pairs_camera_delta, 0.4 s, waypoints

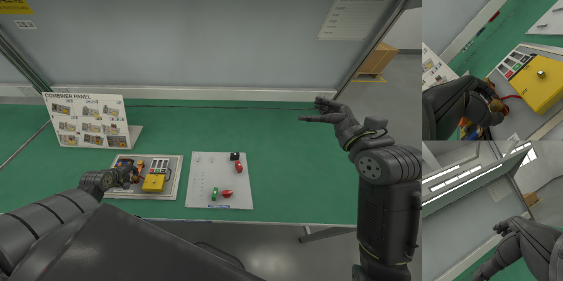R 280 -89 420, -65 -39 65, 72 -59 37, 81, tips 13 -10 103, 18 89 104, 3 90 105, -11 90 102, -24 88 86. L -356 173 691, -1 64 77, -7 77 -64, 25, tips 13 -20 104, 20 -58 105, 5 -57 106, -8 -34 55, -18 -33 50. Base. Camera 1548, 0 -64 -77

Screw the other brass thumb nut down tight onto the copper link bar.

R: position x=-1 y=+0 z=+0 | L: position x=-1 y=+0 z=+1 grip=-22 thumb thumb_x=+2 thumb_y=-24 thumb_z=-8 index index_x=-2 index_y=+12 index_z=-4 middle middle_x=-1 middle_y=+14 middle_z=-5 ring ring_x=+0 ring_y=+0 ring_z=-2 little little_x=+0 little_y=+0 little_z=-2 | base forward=+0 left=+0 turn_left=+0.0
